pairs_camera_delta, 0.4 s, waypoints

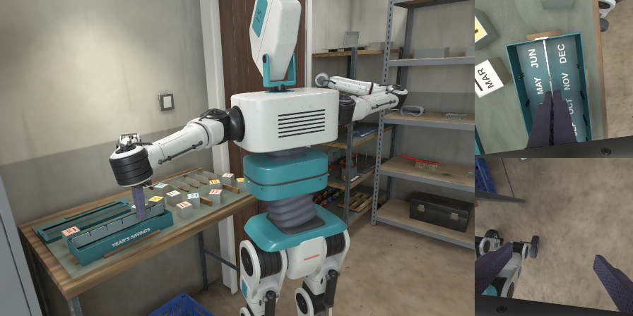R 380 -94 1422, 6 95 29, 93 -16 34, 128. L -339 198 1096, 5 96 29, 70 17 -69, 2. Base. Camera 566, -6 -95 -29

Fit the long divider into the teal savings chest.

R: position x=+0 y=+0 z=+0 | L: position x=-1 y=+1 z=+1 rotation rx=-0.3 ry=-0.8 rz=+0.0 grip=-2 | base forward=+0 left=+0 turn_left=+0.0
